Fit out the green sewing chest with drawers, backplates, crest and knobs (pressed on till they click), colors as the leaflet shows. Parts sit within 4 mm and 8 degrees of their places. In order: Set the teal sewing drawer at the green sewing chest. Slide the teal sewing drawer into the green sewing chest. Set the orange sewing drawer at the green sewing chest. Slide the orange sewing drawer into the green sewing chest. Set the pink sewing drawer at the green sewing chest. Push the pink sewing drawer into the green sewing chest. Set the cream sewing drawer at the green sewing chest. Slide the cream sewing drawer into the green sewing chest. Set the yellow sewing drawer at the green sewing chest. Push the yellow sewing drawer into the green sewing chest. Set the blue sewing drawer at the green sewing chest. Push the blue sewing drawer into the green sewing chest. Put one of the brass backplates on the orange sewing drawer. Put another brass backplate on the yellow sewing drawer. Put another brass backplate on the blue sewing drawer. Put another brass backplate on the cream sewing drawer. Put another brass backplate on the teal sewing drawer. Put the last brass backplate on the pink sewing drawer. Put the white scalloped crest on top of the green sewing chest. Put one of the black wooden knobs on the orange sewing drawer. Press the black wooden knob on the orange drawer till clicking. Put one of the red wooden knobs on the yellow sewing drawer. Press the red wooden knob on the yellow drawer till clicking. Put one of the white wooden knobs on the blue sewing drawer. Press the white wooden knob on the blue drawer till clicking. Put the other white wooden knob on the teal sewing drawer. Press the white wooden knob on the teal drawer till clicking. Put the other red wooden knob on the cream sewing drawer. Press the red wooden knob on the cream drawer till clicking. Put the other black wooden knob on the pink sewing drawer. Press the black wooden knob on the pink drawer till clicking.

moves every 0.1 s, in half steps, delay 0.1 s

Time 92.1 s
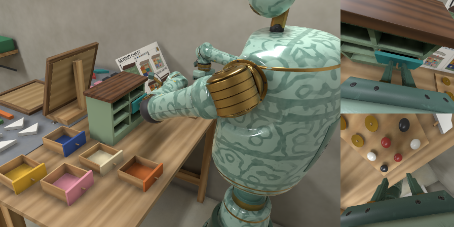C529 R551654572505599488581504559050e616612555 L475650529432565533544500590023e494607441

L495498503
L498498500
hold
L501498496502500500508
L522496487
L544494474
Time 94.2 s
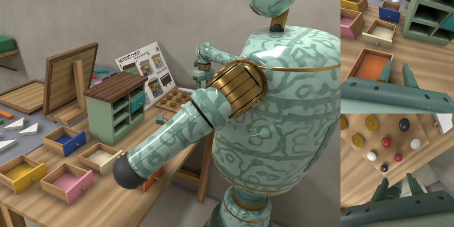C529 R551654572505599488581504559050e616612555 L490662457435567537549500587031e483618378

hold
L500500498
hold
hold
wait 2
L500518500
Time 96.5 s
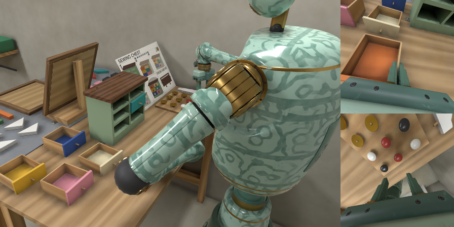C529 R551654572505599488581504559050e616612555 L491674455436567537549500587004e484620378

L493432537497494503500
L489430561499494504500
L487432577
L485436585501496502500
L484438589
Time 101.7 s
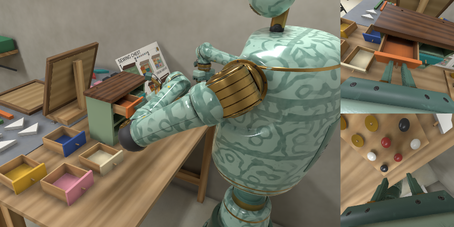C529 R551654572505599488581504559050e616612555 L475636494431565533544500590022e481614412

hold
L493496502
L486494505
L484494506
L484494504
L489496501
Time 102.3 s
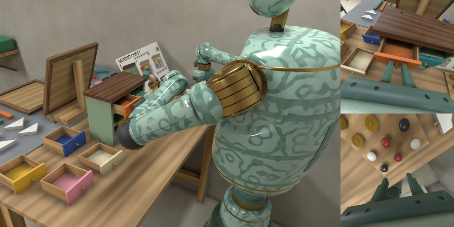C529 R551654572505599488581504559050e616612555 L472635495431565533544500590022e480612413

hold
hold
hold
L481498510
L464498520
L458498521
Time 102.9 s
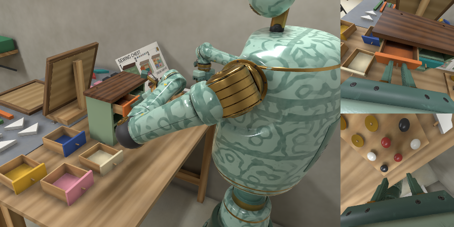C529 R551654572505599488581504559050e616612555 L469635497431565533543500590022e478610413

L463496518
L469496515
L476498513
L486498507
hold
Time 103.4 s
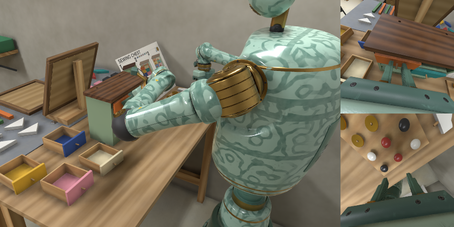C529 R551654572505599488581504559050e616612555 L461635501432565533544500590023e477606415

hold
L496500499
L500500498500500500508
L520496486
L539496468
L522504437
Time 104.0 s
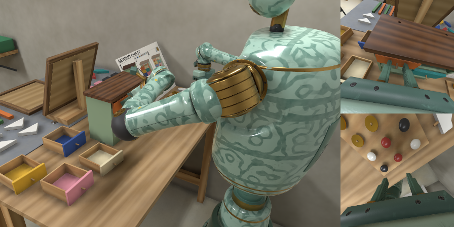C529 R551654572505599487581504559050e616612555 L463634500432565533544500590030e477608413

L487518412
L458528401
L448532401
L445530404
L443530406
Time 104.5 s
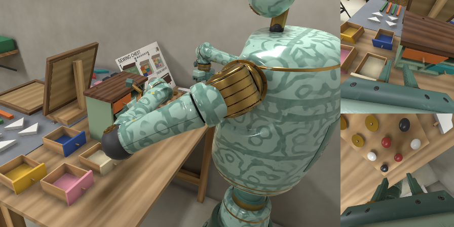C529 R551654572505599487581504559050e616612555 L457640477432565534544500590030e473606386

L442528408498500500500
L441530405
L442530408
L441528407
L441528407499500498500
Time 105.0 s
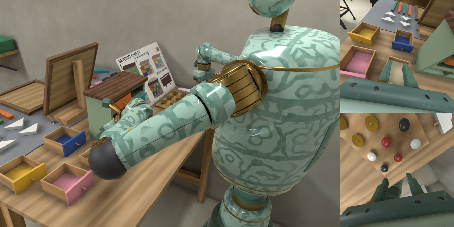C529 R551654572505599487581504559050e616612554 L441648452432565533544500590030e475596361

L441530405
L444528408
L444526408
L445526406
L450526409500500498500
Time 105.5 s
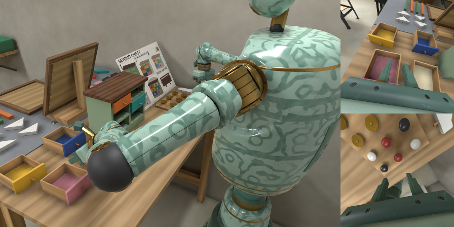C529 R551654572505599488581504559050e616612554 L425656428432566533544500590030e480587346

L461522424
L471514443
L487506470
hold
hold
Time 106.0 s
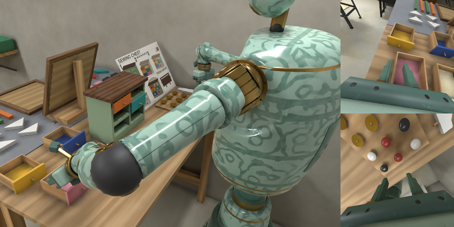C529 R551654572505599488581504559050e616612555 L417660413433566533544500590030e483583341

L500500500
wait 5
L501498502
hold
hold
L500500500
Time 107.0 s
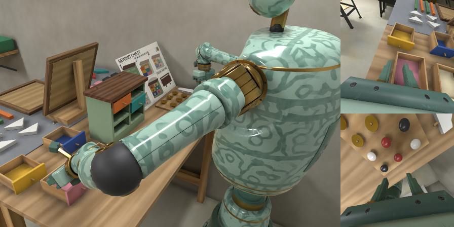C529 R551654572505599488581504559050e616612555 L417660413433566533544500590030e483584342

hold
L500502500
L502518500
L502534499499500498500
L500544498
L500544498
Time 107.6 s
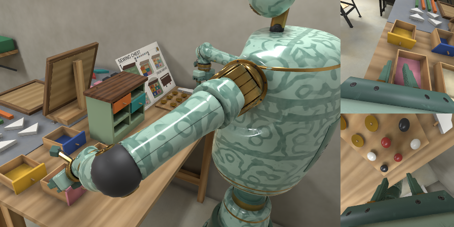C529 R551654572505599488581504559050e616612555 L417666413434567532544500590030e482587344

L502538499e494516515
L502532500
L500518500
hold
hold
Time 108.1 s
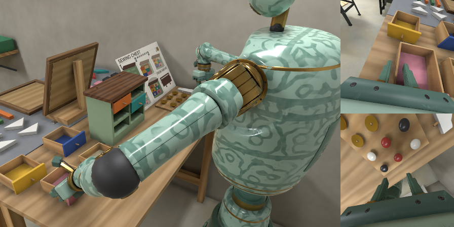C529 R551654572505599488581504559050e616612554 L418673413434567532544500590030e481590346

L500498498500500500470
hold
hold
hold
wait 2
L505470505504502499500
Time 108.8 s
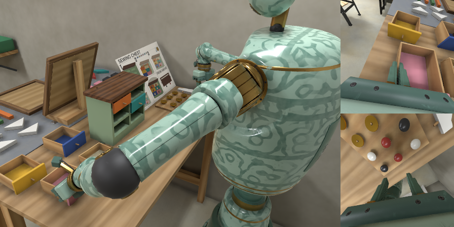C529 R551654572505599488581504559050e616612554 L418673413434567532544500590005e481590346

L513442514508506500500
L533430533514510501500
L553434552516510504500
L566448568514510503500
L573464574510508502500
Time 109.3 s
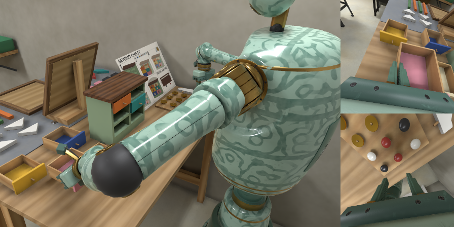C529 R551654572505599488581504559050e616611554 L426659421435563543549492587005e483584341

L575478578507506504500
L577486581505504503500
L576494583503504503500
L574496584503504503500
L570500583501502502500
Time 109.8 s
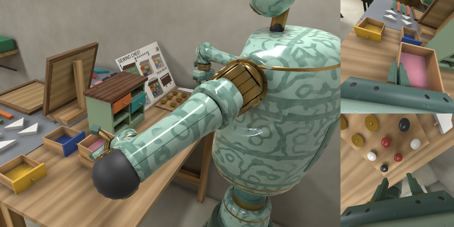C529 R551654572505599488581504559050e616612554 L446655442436559548554490584005e481595350

L572504586500500502500e488566575
L569506587500500502500
L567506587500500502500
L563508588498500501500
L560510589498498501500
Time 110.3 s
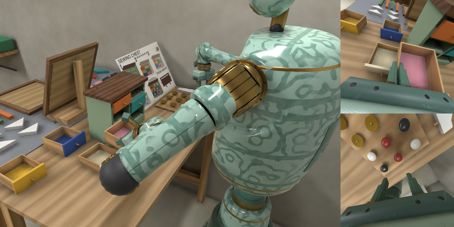C529 R551654572505599488580504559050e616612554 L464656465435558548554492584005e481614372

L558512592496496501500
L555514594496496499500
L551514595496496499500
L544514597494494499500
L534514597493492496500e543516618
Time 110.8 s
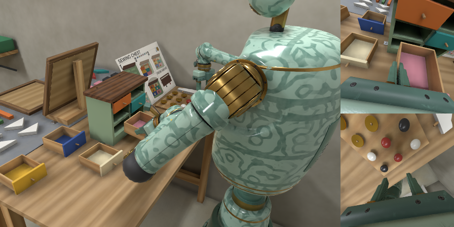C529 R551654572505599488581504559050e616612554 L478660490433560543551496586005e491627402

L526514595493490496500e540502613
L516510578495492497500
L508506558497494497500
L503502530499498498500
L500500508
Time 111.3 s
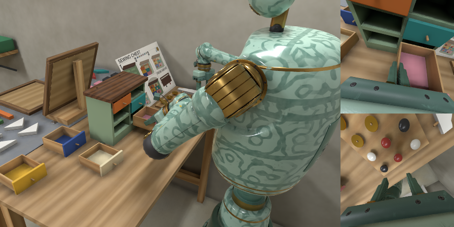C529 R551654572505599488580504559050e616612555 L483663510431564534544500590005e500626423

hold
hold
hold
hold
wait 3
L498500500
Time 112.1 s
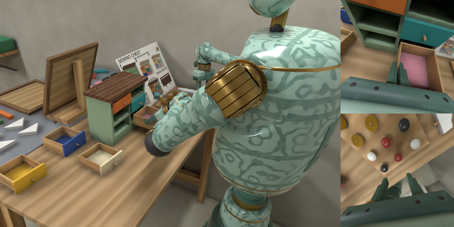C529 R551654572505599488581504559050e616612555 L483663510432565534544500590005e499626423

hold
hold
hold
L492498500500498500500
L483498504
L480498507500498500500
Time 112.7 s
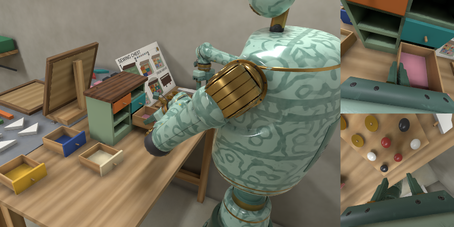C529 R551654572505599488581504559050e616612555 L481664511431565533543500590005e499626423

L482498508
L489498503
hold
hold
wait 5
L482500506
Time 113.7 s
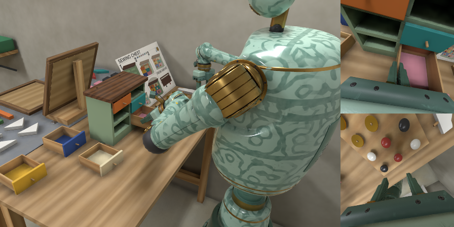C529 R551654572505599488581504559050e616612555 L478664512431565533543500590005e498624424

L461500515
L452498521
L456498518
L475498510
L491498504500498500517
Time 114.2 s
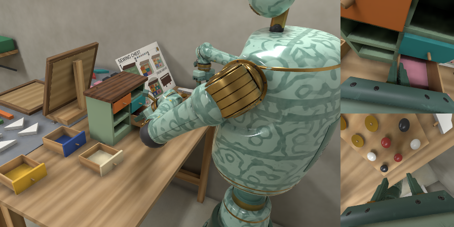C529 R551654572505599488581504559050e616612555 L469664516431565533543500590005e495620428

hold
hold
hold
L502496499
L514480493
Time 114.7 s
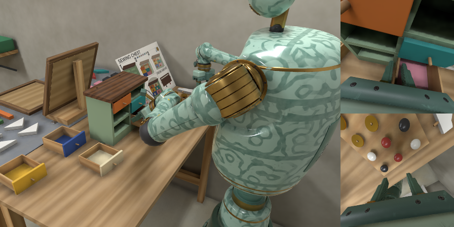C529 R551654572505599488580504559050e616612555 L469663517431565533543500590022e495620428

L528462486
L546450482
L560450484500500500500
L578468492
L592492502
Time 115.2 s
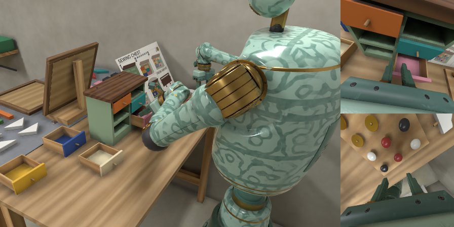C529 R551654572505599488581504559050e616612555 L482653513432565533543499590022e499624426

L577524513
L553550519500500500500
L526562521e517496523
L509560523
L488534524
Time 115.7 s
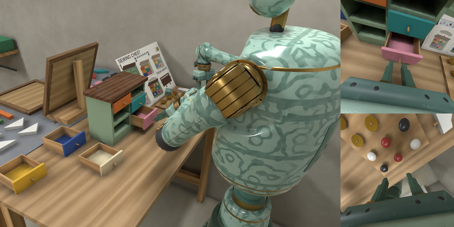C529 R551654572505599488580504559050e616612555 L494665518431565533543500590022e508626432

L470508521
L460494519
L456490518
L452492521
L446494526
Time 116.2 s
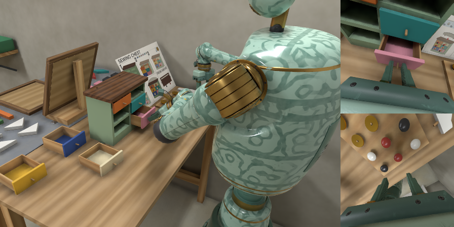C529 R551654572505599488581504559050e616612555 L484665524431565533543500590022e504621436

L451496523
L463496516
L473498510
L479498509
L488498505
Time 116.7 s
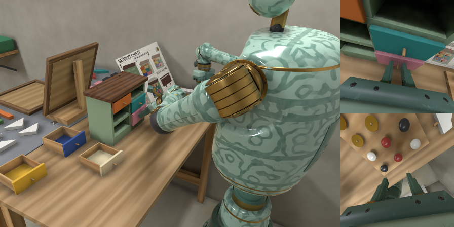C529 R551654572505599488581504559050e616612555 L474665528432565533543500590022e502616440

L496498501
hold
hold
L521496489500500500509
L538494470
L522496437500502500500
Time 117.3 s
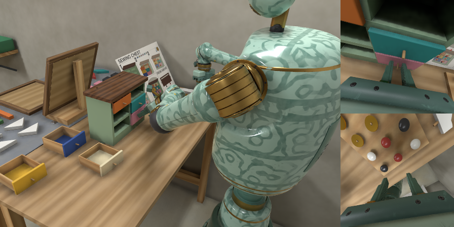C529 R551654572505599487581504559050e616612555 L477664527432565533544499590031e502618437

L487496412498504500500e451526414
L459498399498504500500e440516401
L446500400498504500500e444506400
L442500401e449496399
L441500403
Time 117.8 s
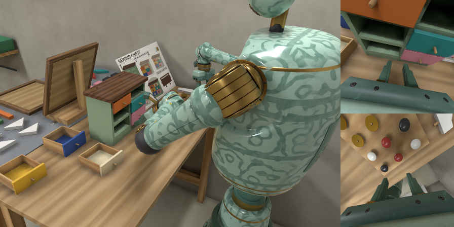C529 R551654572505599487581504559050e616612555 L470663504434566535547500588031e488622412

L441500403498502500500
L439500405
L439500405500502500500
L441500405500502500500
L441500405498504500500
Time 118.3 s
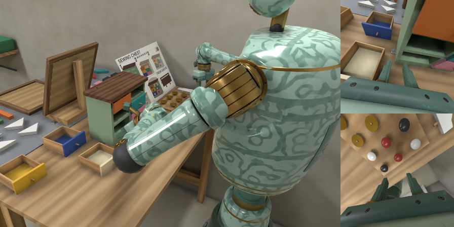C529 R551654572505599487581504559050e616612554 L454663479434566536549500587031e479615386

L441498405
L443498406500504500500
L450498409500504498500
L459500422500504498500
L471500443
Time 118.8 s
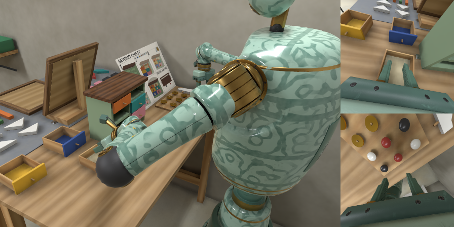C529 R551654572505599488581504559050e616612554 L440663455436567538551500586031e477603364

L485500469
hold
hold
hold
hold
hold
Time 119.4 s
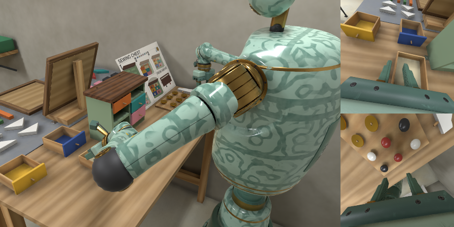C529 R551654572505599488581504559050e616612554 L437663449437567539552500585031e477601360

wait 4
L500500502
hold
hold
hold
L502516499
L502534499500502500500
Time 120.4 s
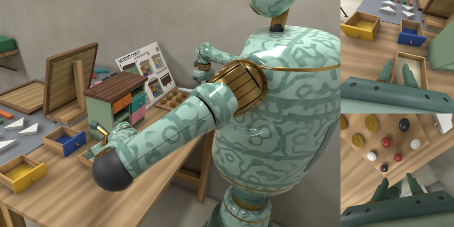C529 R551654572505599488581504559050e616612554 L437664449437567539552500585031e477601361

L500544500
L500542500
L500538498
L502532499
L500518498
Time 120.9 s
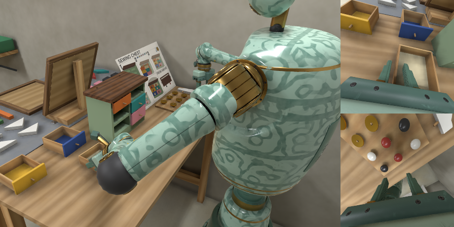C529 R551654572505599488581504559050e616612554 L437675449437567539553500585031e479606363

L500506500
L500500500
hold
L500498500500500500469
hold
hold
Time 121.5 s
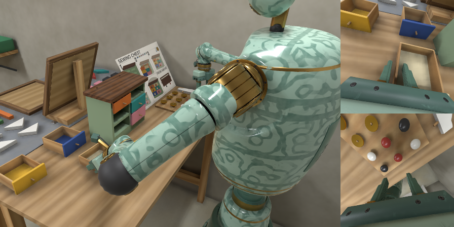C529 R551654572505599488581504559050e616612554 L437676449437567539553500585005e479606364

hold
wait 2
L509476498500498502500
L521454499501498504500
L549446504501498506500e499490487
L574450510501496506500
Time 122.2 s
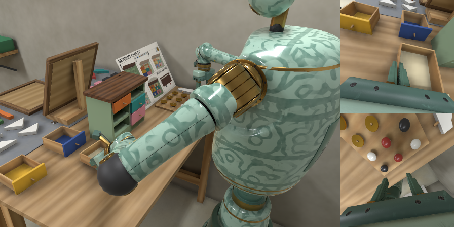C529 R551654572505599488581504559050e616612554 L440670449435565539552501585004e479605362

L586452519502496507500
L590456528503496505500
L587458538501496504500
L583460547501498502500
L576460558501498502500
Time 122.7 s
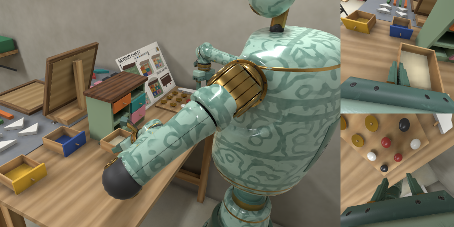C529 R551654572505599488581504559050e616612555 L462658456431562537549502587004e482614368

L570462567502496500500
L561462577
L554460583502496499500
L542460589500496498500
L531462590
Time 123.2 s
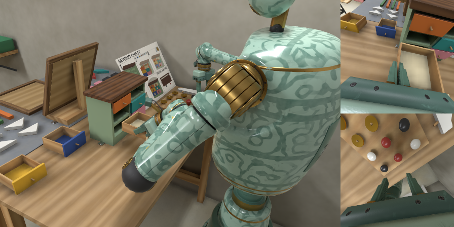C529 R551654572505599488580504559050e616612555 L479648475430562536546501589004e491628393

L522464594500498498500e525506609
L515466596501498496500
L507466597501498496500
L503470589503498497500
L501474572503498497500
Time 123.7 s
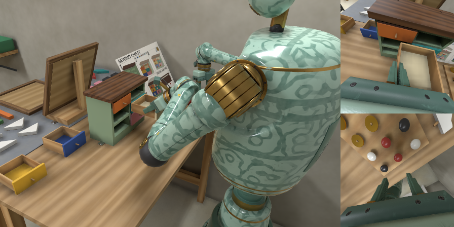C529 R551654572505599488580504559050e616612555 L483639501431564533544501590004e498626420

L499482553
L499490529
hold
hold
hold
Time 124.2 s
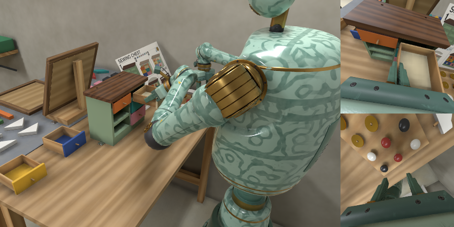C529 R551654572505599488581504559050e616612555 L483636510432565533543500590004e498623427

hold
hold
hold
L491498502500500502500
L482496508499500504500
L479496509
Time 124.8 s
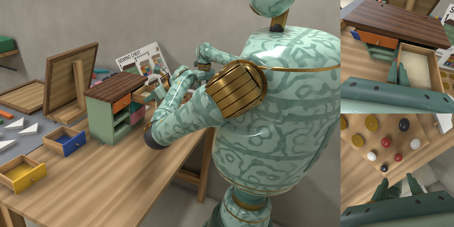C529 R551654572505599488581504559050e616612555 L481636511431564533543501590004e497622428

L482498508
L489500503
hold
hold
hold
L482498508
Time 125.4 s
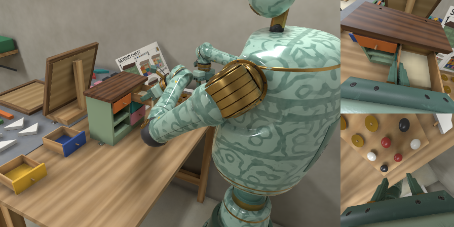C529 R551654572505599488581504559050e616612555 L478636512431564533544501590004e496621428

L461498517
L452500521
L458500519
L475500510
L491500504500500500518
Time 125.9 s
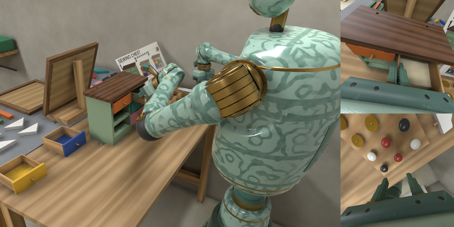C529 R551654572505599488581504559050e616612555 L469636517431564533544501590004e491615430

hold
hold
hold
L505496497
L516476492
L534456486500500498500
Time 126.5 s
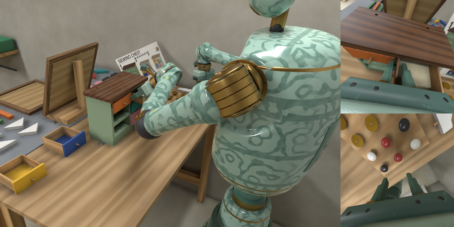C529 R551654572505599488581504559050e616612555 L469636517431564533543501590022e492616430

L555450485
L571456487499500498500
L590474495
L598500504e565526528
L572536516
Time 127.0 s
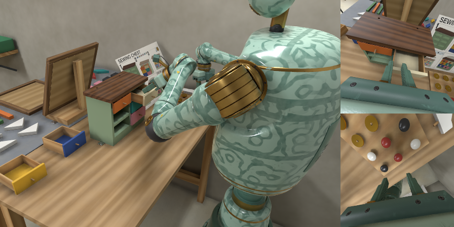C529 R551654572505599488581504559050e616612555 L487626514432565534544500590022e504622435

L537562526
L502558527
L481532526
L468508523
L460496521
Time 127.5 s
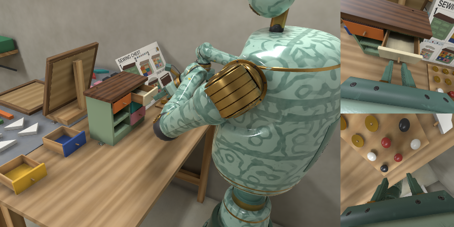C529 R551654572505599488580504559050e616612555 L491637521431565533543501590022e503619438

L449492522
L442492525
L449494524
L458496521
L467498517
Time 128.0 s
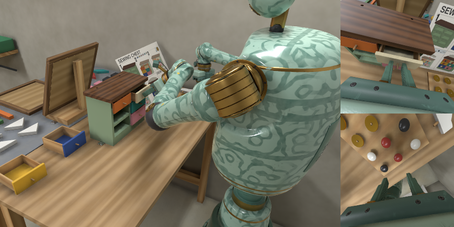C529 R551654572505599488581504559050e616612555 L478636527432565533543500590022e497611440

L472498512
L484498506
hold
hold
hold
